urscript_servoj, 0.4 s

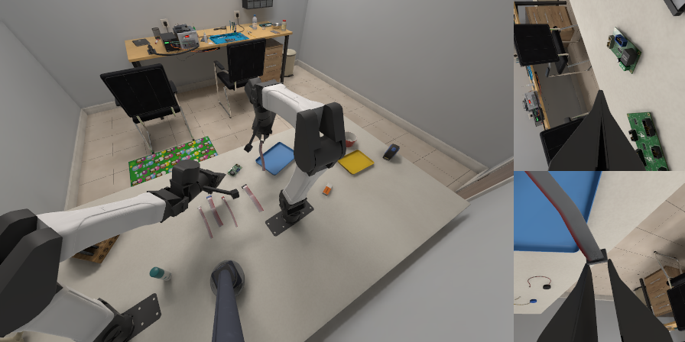R joints -8 -7 107 57 107 40, 357 -367 143, 32 -34 -88, 78 62 4, 16. L joints 60 13 122 -14 101 86, 302 -149 106, 58 -65 -49, -19 48 -86, 0. Camera -97 -41 638, 51 -34 -79, -55 -84 0
servoj([-0.1483, -0.1239, 1.8741, 0.9918, 1.8678, 0.7009]) # right
rq_move(201) # right
servoj([1.0540, 0.2222, 2.1240, -0.2511, 1.7563, 1.4967]) # left
rq_move(255) # left

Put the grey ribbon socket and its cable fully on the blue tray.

servoj([-0.2268, -0.0090, 1.7895, 1.1166, 2.1359, 1.0821]) # right
rq_move(213) # right
servoj([1.0576, 0.1929, 2.1473, -0.2376, 1.7606, 1.4984]) # left
